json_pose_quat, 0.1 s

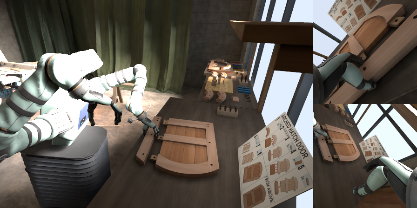R 401 -386 346, 0 0 -100, 96 29 0, 59, tips 12 3 104, 18 75 105, 3 75 105. L 504 8 20, 0 0 -100, -99 13 0, 47, tips 12 -8 104, 18 -68 105, 3 -68 105. Base. Camera 597 -861 641, -6 90 -43, 100 8 1
{"right": {"position": [0.401, -0.386, 0.346], "rotation": [0.001, -0.594, -0.804, 0.001], "gripper": 0.059, "thumb": [0.012, 0.003, 0.104], "index": [0.018, 0.075, 0.105], "middle": [0.003, 0.075, 0.105]}, "left": {"position": [0.504, 0.008, 0.020], "rotation": [0.001, -0.660, 0.751, 0.000], "gripper": 0.047, "thumb": [0.012, -0.008, 0.104], "index": [0.018, -0.068, 0.105], "middle": [0.003, -0.068, 0.105]}, "base": [0.000, 0.000, 0.000]}

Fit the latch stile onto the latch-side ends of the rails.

{"right": {"gripper": 0.058, "thumb": [0.013, 0.003, 0.104]}, "left": {"gripper": 0.062, "thumb": [0.013, -0.001, 0.104], "index": [0.018, -0.077, 0.105], "middle": [0.003, -0.078, 0.105]}}
